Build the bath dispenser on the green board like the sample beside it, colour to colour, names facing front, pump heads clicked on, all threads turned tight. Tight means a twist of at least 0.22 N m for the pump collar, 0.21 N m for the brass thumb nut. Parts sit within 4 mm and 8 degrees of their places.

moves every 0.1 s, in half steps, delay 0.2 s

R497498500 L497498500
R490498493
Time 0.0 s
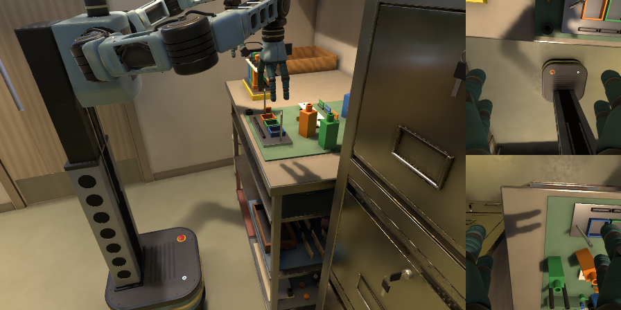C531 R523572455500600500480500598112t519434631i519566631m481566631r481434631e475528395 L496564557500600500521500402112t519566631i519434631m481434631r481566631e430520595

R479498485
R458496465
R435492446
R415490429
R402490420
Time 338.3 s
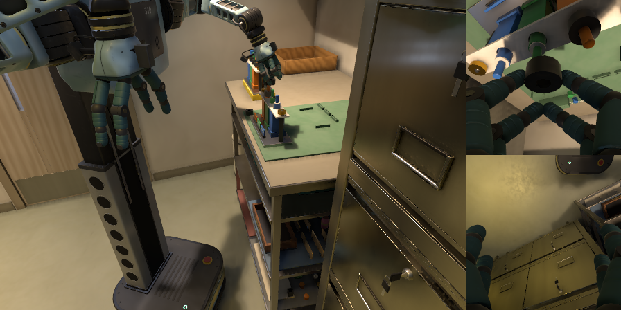C531 R455550361500600500531500595112t519434631i519566631m481566631r481434631e386519335 L533584515540590484533503594029t519522630i519477631m481493626r481507626e461518580

hold
hold
hold
hold
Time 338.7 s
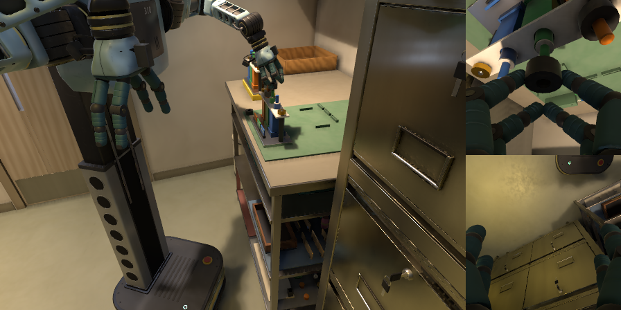C531 R454550361500600500531500595112t519434631i519566631m481566631r481434631e386519335 L534586513541589482537502593029t519522630i519477631m481493626r481507626e463519579

hold
L499498501
hold
L499498501
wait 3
L497502500501500499500
L497506500
L497510500503500500500
L497512500
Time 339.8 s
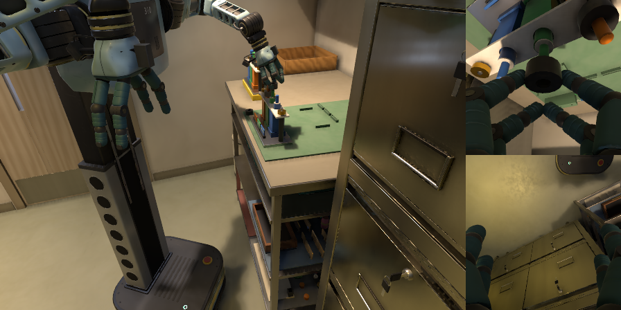C531 R454550361500600500531500595112t519434631i519566631m481566631r481434631e386519335 L534586513541589482537502593029t519522630i519477631m481493626r481507626e463519579

L499512501
L499512501
L499512501
L497512500
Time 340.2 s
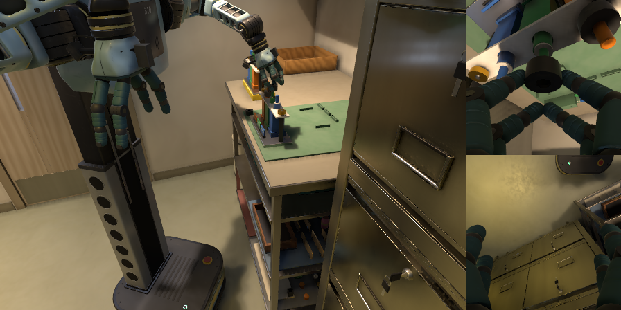C531 R455550361500600500531500595112t519434631i519566631m481566631r481434631e386519335 L534588513541590483537500593029t519522630i519477631m481493626r481507626e464520579

L497512500
L497512500
L499510501
L499508501
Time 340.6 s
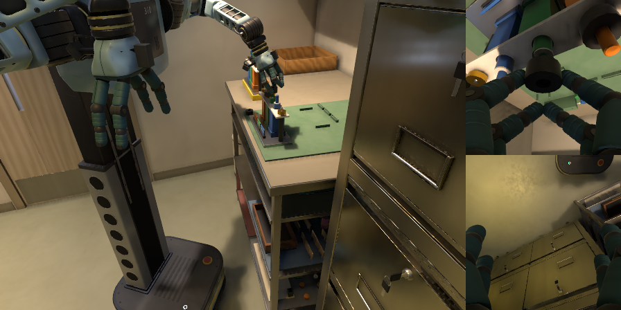C531 R454550361500600500531500595112t519434631i519566631m481566631r481434631e386519335 L534590513541590483537501593029t519522630i519477631m481493626r481507626e464520579

L497506500
L499506499
L497508497
L499510499
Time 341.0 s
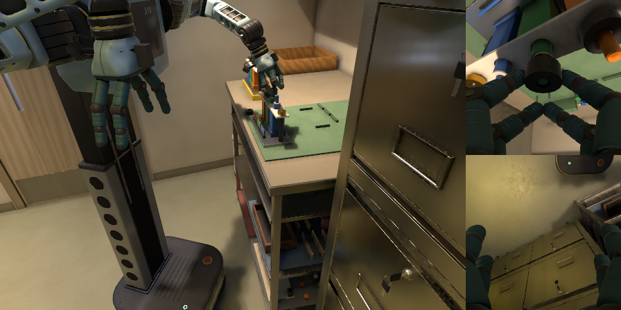C531 R455550361500600500531500595112t519434631i519566631m481566631r481434631e386519335 L534592513541590483536500593029t519522630i519477631m481493626r481507626e465520579

L497512500
L497510500
hold
hold
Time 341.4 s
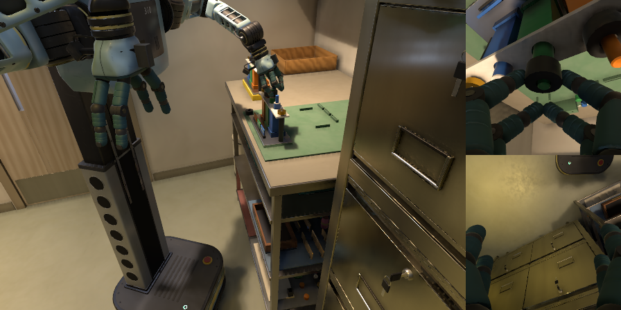C531 R454550361500600500531500595112t519434631i519566631m481566631r481434631e386519335 L534593513541590483536501593029t519522630i519477631m481493626r481507626e465521578

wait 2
L499500501
L499502501
L499504501499500499500
L499506501
L497508500
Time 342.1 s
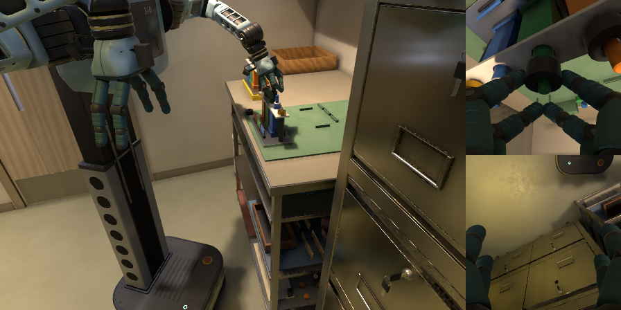C531 R454550361500600500531500595112t519434631i519566631m481566631r481434631e386519335 L534594513541590483537500593029t519522630i519477631m481493626r481507626e466521578

L497508500
hold
hold
hold
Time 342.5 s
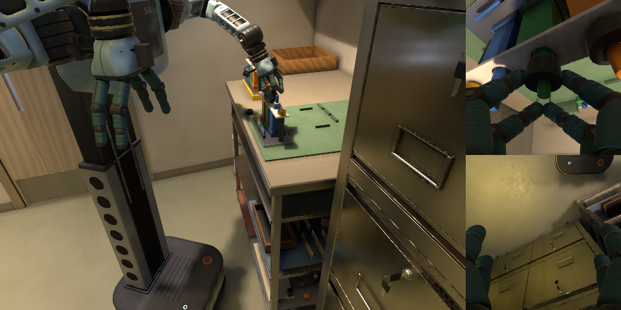C531 R454550361500600500531500595112t519434631i519566631m481566631r481434631e386519335 L534596513542589483537501593029t519522630i519477631m481493626r481507626e466521578

hold
Lt500495499i500511497m500501500r500499500
Lt500499500i500499500m500501500r500501500
Lt500502500i500498500m500498500r500502500
Lt500504500i500496500m500496500r500504500
Lt500507500i500494500m500486502r500513502
Lt500507500i500494500m500484504r500516504
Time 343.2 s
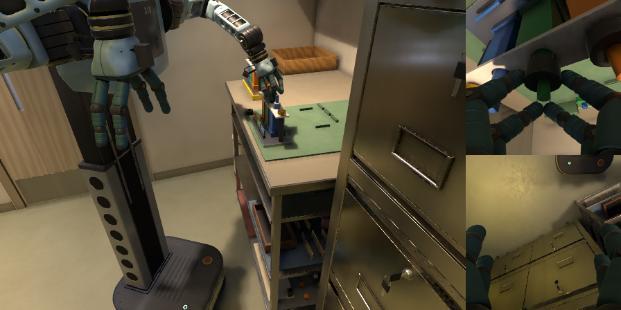C531 R454550361500600500531500595112t519434631i519566631m481566631r481434631e386519335 L534596513542589483537501593033t519524631i519475631m481492626r481508626e466521578

Lt500502500i500497500m500484504r500515504
Li500500501m500489503r500511503
Li500501500m500493502r500507502
Lm500496501
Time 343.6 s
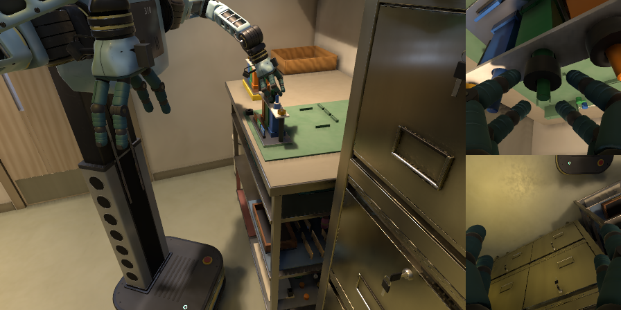C531 R455550361500600500531500595112t519434631i519566631m481566631r481434631e386519335 L534596513542589483537501593044t519530631i519470631m481477630r481523630e466521578

L497500503502494510500
L494502503503486525500r500502500
L490504504508470547500m500499500
L486504506514452566500r500501500
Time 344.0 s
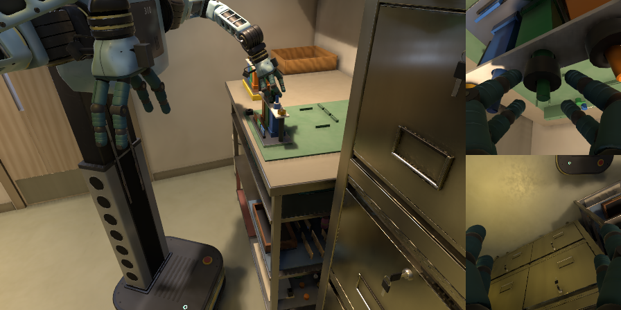C531 R454550361500600500531500595112t519434631i519566631m481566631r481434631e386519335 L534596513540590484535501594042t519529631i519471631m481472631r481528631e466521578

L485502505514432569500
L486500503508412555500
L489498500505406532500
L493498502503414514500
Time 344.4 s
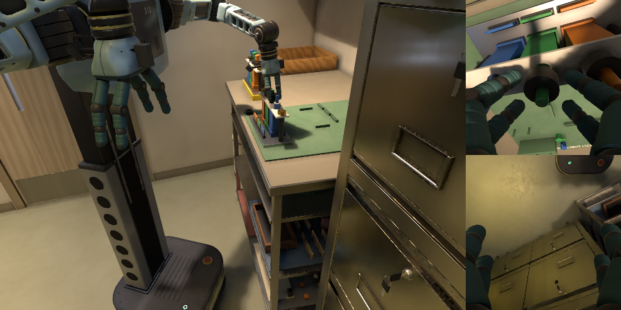C531 R455550361500600500531500595112t519434631i519566631m481566631r481434631e386519335 L532597515510599496506503600042t519529631i519471631m481472631r481529631e476525574

L496498501503438506500
L497498500501466501500
L499500501500486500500
hold
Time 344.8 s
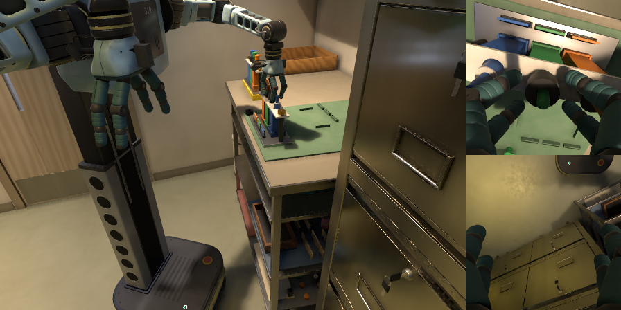C531 R454550361500600500531500595112t519434631i519566631m481566631r481434631e386519336 L530597515500600500460500592042t519529631i519471631m481471631r481529631e481527571

L499500501
hold
Lt500495500i500505500m500505500r500494500
Lt500489500i500512500m500511500r500488500
Lt500489500m500511500
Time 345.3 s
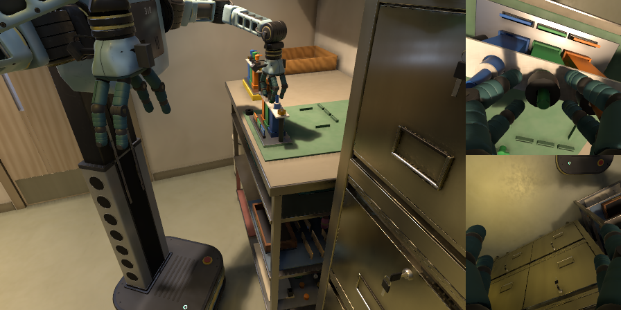C531 R455550361500600500531500595112t519434631i519566631m481566631r481434631e386519335 L531597515500600500458500591042t519529631i519471631m481471631r481529631e480527571

Lt500489500i500512500m500511500r500489500
Lt500498500i500504499m500504499r500496499
Lt500493498i500512496m500511496r500488496
Lt500492496i500514494m500513494r500487494
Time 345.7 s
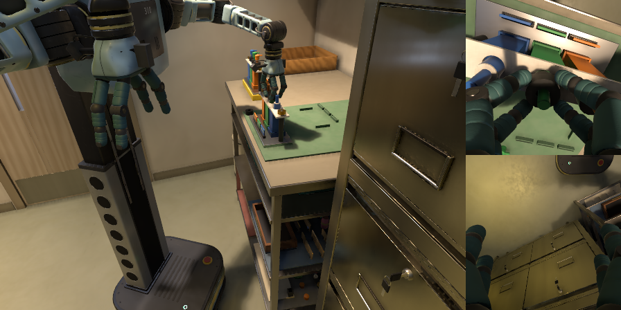C531 R454550361500600500531500595112t519434631i519566631m481566631r481434631e386519335 L531597515500600500459500591020t519518631i519481631m481482631r481518631e480527571

Lt500494497i500510496m500509496r500491496
L497498500t500493497i500512495m500509496r500491496
Lt500492497i500514494m500511496r500489496
Lt500491497i500515494m500512495r500488495
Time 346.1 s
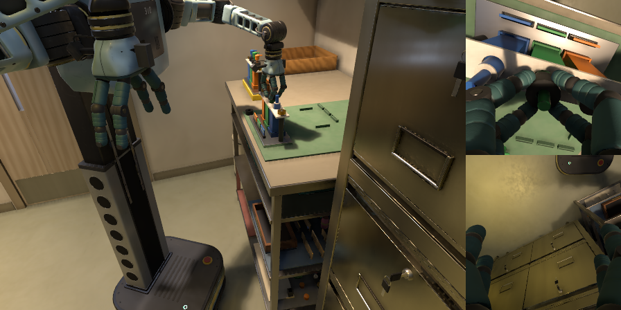C531 R455550361500600500531500595112t519434631i519566631m481566631r481434631e386519335 L531598515500600500459500591015t519516630i519485630m481487629r481513629e480527571

hold
L496498499500508500500
L496498499500544500500
L497498500500586500500
L497498500500618500500
L497498500500632500500t499490496i500516493m500513495r500487494
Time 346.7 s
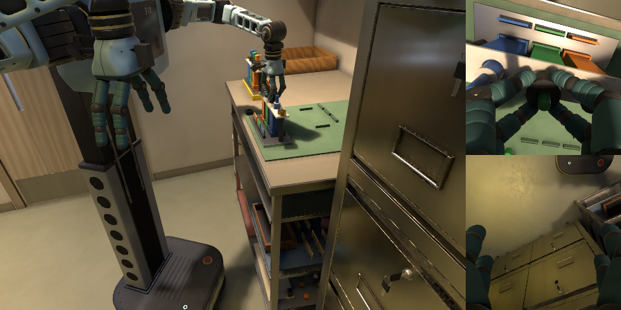C531 R455550361500600500531500595112t519434631i519566631m481566631r481434631e386519336 L530598515500600500470500595014t519515630i519485630m481487629r481512629e480527571

L496498501500636500500t499489495i500519491m500516493r500484492e503492500
L496498501500638500500t499487495i500521490m500518492r500482491
L496498501500638500500t500486494i500523489m500519491r500481491
L496498501500638500500
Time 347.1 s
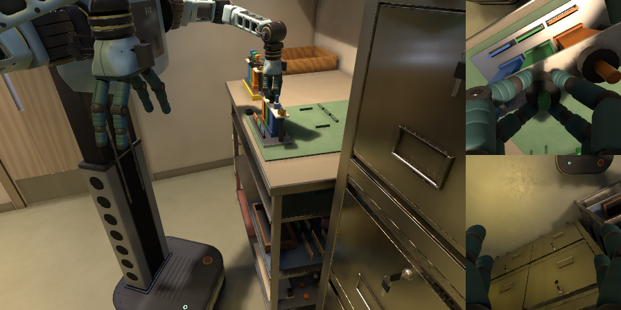C531 R455550361500600500531500595112t519434631i519566631m481566631r481434631e386519335 L530598514500600500542500591013t519515629i519485630m481488629r481512629e480527571

L497498503500638500500
L497498503500638500500
L499498501500636500500
L499498501500636500500
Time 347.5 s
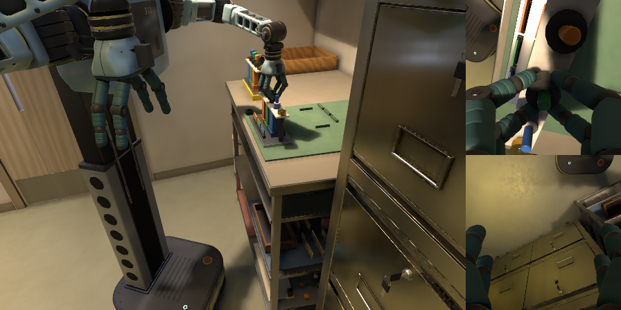C531 R455550361500600500531500595112t519434631i519566631m481566631r481434631e386519336 L530598514500600499594500535013t519514629i519485630m481489629r481511629e480526571

L499498501500638500500
L499498501501638499500
L499498501501638499500
L499498501500638500500
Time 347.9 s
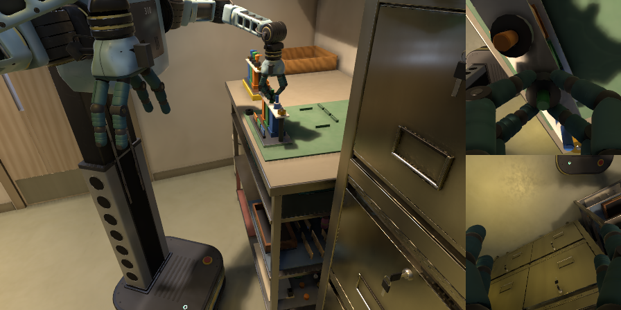C531 R454550361500600500531500595112t519434631i519566631m481566631r481434631e386519335 L530598514499600500591500459013t519514629i519485630m481489629r481511629e481527571

L499498501500638500500
L500498503500638500500
L499498501499638499500
L499498501500638500500e503492500
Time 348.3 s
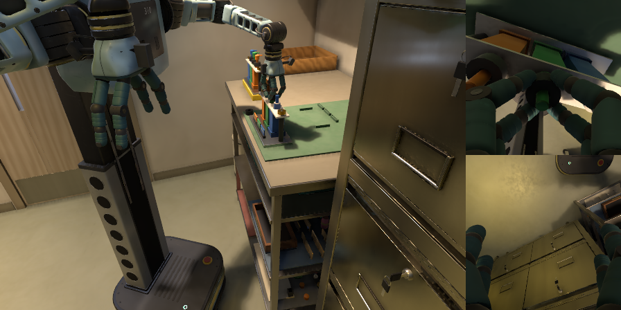C531 R454550361500600500531500595112t519434631i519566631m481566631r481434631e386519335 L530598514499600500535500406013t519514629i519485630m481489629r481511629e481527571

L499498501500638500500
L500496500500638500500
L500498500500636500500
L499498499499636499500
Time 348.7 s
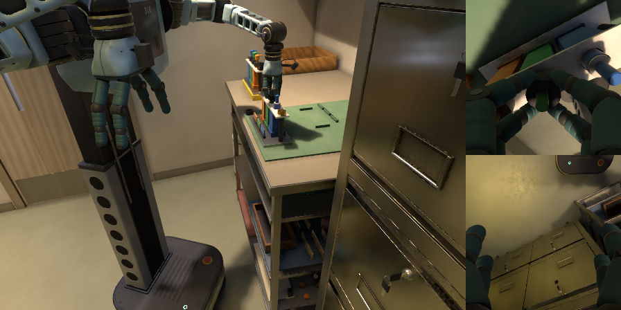C531 R455550361500600500531500595112t519434631i519566631m481566631r481434631e386519335 L530598515500600500459500409013t519514629i519485630m481489629r481511629e481526571

L499498499499638499500
L499498499500638500500
L499498499500638500500
L497498500500638500500
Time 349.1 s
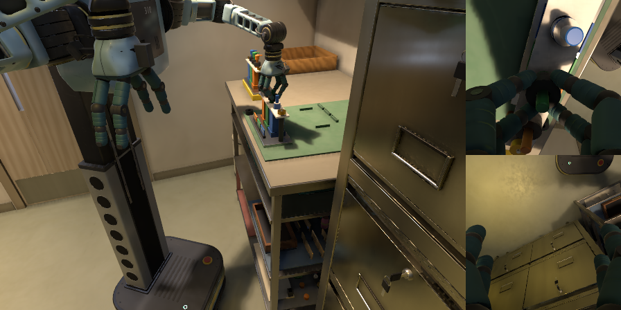C531 R455550361500600500531500595112t519434631i519566631m481566631r481434631e386519336 L530598515500600500407500464013t519514629i519485630m481489629r481511629e481526571

L497498500500638500500i501522489m501517492r501481491
L497498500500630500500
L497498500500594500500
L497496500500552500500
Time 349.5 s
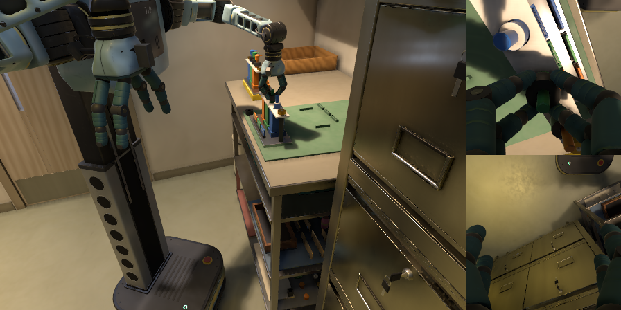C531 R455550361500600500531500595112t519434631i519566631m481566631r481434631e386519336 L530598515500600500409500541013t519514629i519485630m481489629r481511629e481527571

hold
Lt499492497i501515493m501510496r501489495
Li501515493m501509496r501489495
Li501515493m501510496r501489495
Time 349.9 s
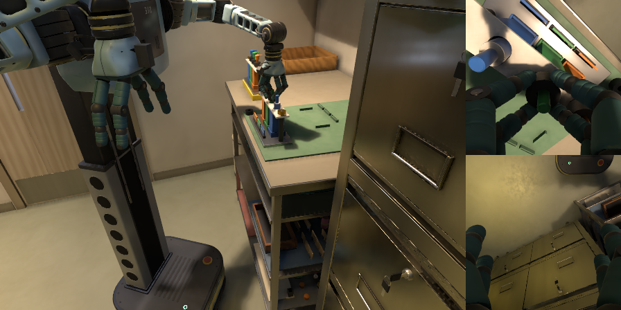C531 R455550361500600500531500595112t519434631i519566631m481566631r481434631e386519336 L530598515500600500426500568013t519514629i519485630m481489629r481511629e481527571

Li501515493m501511495r501489495
Li501515493m501511495r501489495
L496496499i501515493m501511495r501489495
Li501515493m501511495r501489495
Li501515493m501511495r501489495
Li501517492m501512494r501487494
Li501515493m501511495r501489495
Li501517492m501512494r501487494
Lt499489496i501519491m501515493r501485493
Lt500494498i501510496m501508497r501492497
Lt501500500i500499500m500499500r500501500
L496496499t500502500i500498500m500498500r500502500
Lt500504500i500496500m500496500r500504500
L496496499500476500500t499504500i500497500m500497500r500504500
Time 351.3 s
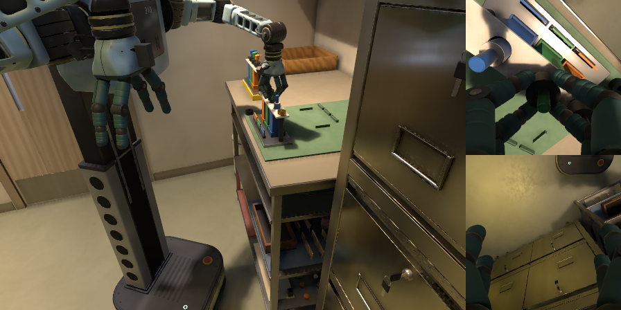C531 R455550361500600500531500595112t519434631i519566631m481566631r481434631e386519336 L530598515500600500426500567016t520515630i519483630m481486629r481513629e481527571

L496496499500432500500m500497500
L496498499500390500500t500501500
L497500500500366500500r500501500
L499500501500358500500e503496500
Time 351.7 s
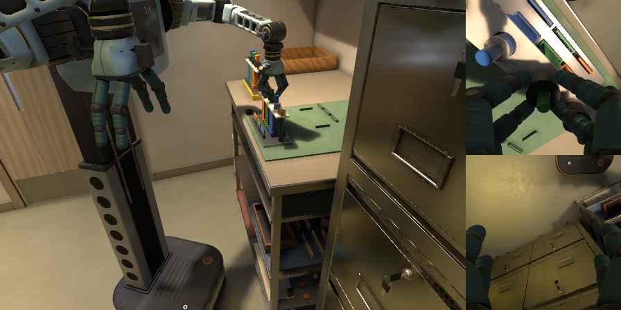C531 R454550361500600500531500595112t519434631i519566631m481566631r481434631e386519336 L530598514500600500410500543023t519520630i519480630m481482630r481517629e481527571

L499498501500356500500
L499498501499356499500
L497498500500356500500
L497500500500356500500
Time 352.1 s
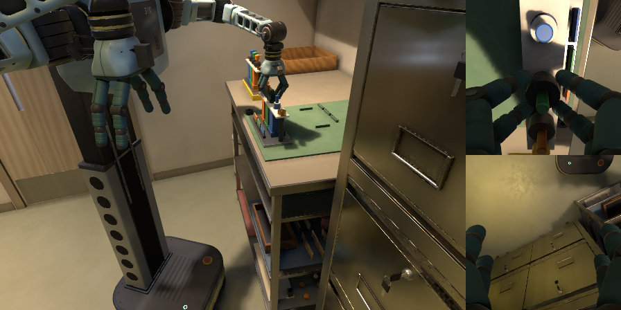C531 R454550361500600500531500595112t519434631i519566631m481566631r481434631e386519335 L530598514500600500403500474023t519520630i519480630m481482630r481517629e481526571

L497500500500356500500
L497500500500356500500
L499498501501356499500
L499498501501356499500
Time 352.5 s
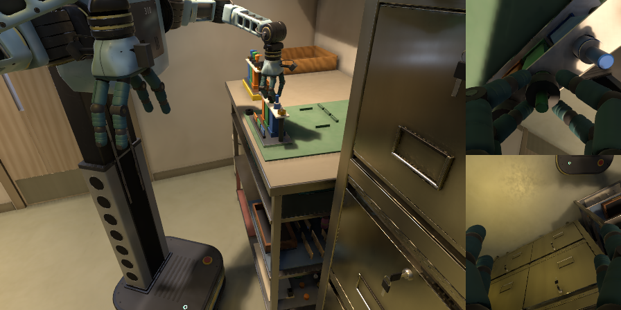C531 R454550361500600500531500595112t519434631i519566631m481566631r481434631e386519335 L530598514499600500453500412023t519520630i519480630m481482630r481517629e481527571

L497498500500356500500
L497500500500356500500
L499498499500356500500t500501500i500499500m500498500r500503500e503496500
L499500501500356500500t500502501i500498501m500497501r500504501
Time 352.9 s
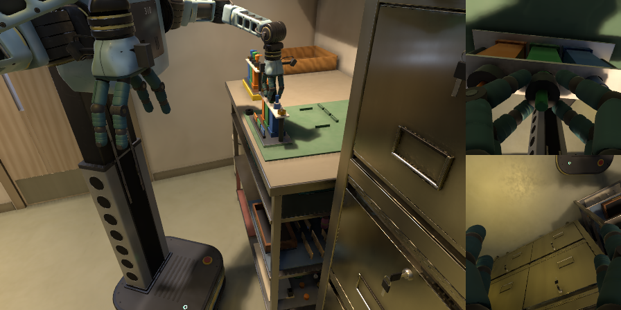C531 R454550361500600500531500595112t519434631i519566631m481566631r481434631e386519335 L530598514500600500533500406023t519520630i519480630m481482629r481517629e480527571

L499498501500356500500m500496501
L499498501500356500500t499502501i500498501r500503501
L497500500500356500500
L497500500500356500500t500501500i500499500m500498501r500502501
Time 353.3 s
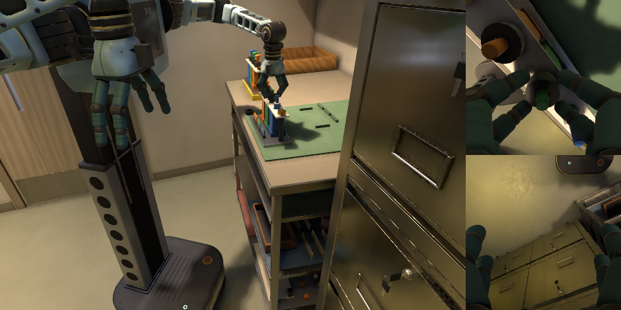C531 R455550361500600500531500595112t519434631i519566631m481566631r481434631e386519335 L530598514500600500592500460027t519521631i519479631m481479630r481521630e480527571

L497500500500356500500t500501500i500499500
L497500500500356500500
L499498501500356500500
L500498500500356500500
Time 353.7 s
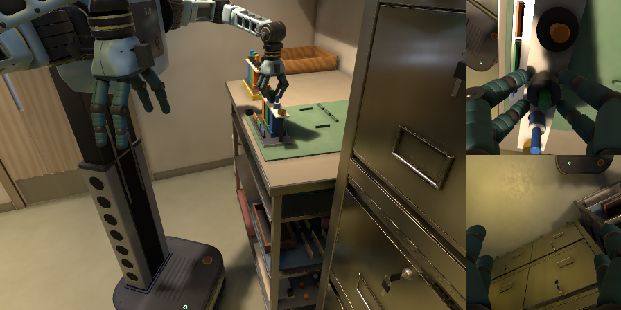C531 R454550361500600500531500595112t519434631i519566631m481566631r481434631e386519335 L530598514500600500592500540029t519522631i519477631m481477631r481523631e480527571

L499498501500354500500
L497500500500380500500e504494499
L497498500500424500500
L499498501500466500500
